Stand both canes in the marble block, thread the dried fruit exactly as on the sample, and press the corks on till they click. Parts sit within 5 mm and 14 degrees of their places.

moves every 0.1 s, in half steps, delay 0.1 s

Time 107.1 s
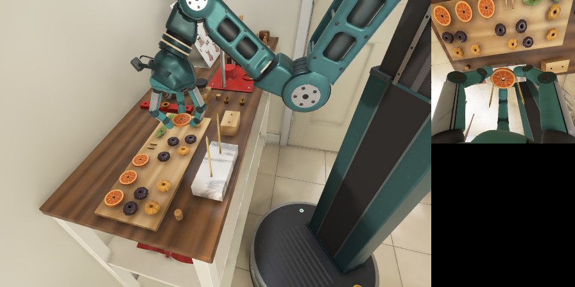C543 R474582360498600500582501557044t500470652i526515652m474515652e540565358

R512488493500502497500
R505494496
hold
hold
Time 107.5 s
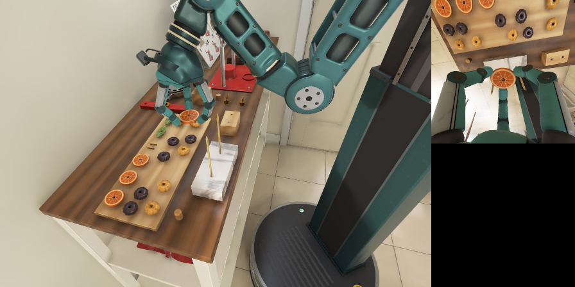C543 R476579358500600500583500556044t500470652i526515652m474515652e540565357

hold
hold
R500500500
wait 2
R509500488
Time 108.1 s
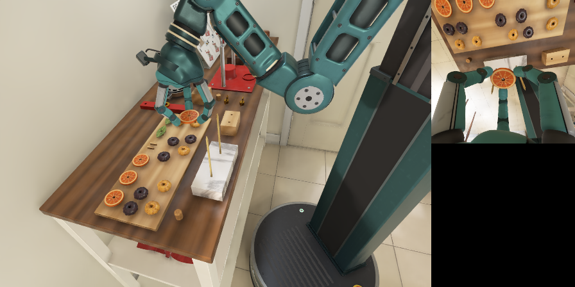C543 R476579358500600500583500556044t500470652i526515652m474515652e539565357

R519500478
R528500467
R533498458
R535500457
